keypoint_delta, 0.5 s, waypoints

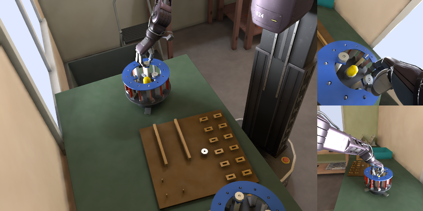R -123 825 1022, 0 100 -1, -88 0 -47, 15, tips 9 26 104, 21 53 105, 4 53 105, -8 36 47, -19 35 43. Base. Camera 1853, -6 73 68, 100 9 0

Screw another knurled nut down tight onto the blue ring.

R497500502488499494512500513t511523491i496488496m500487494r500500500l500500500 B500500500
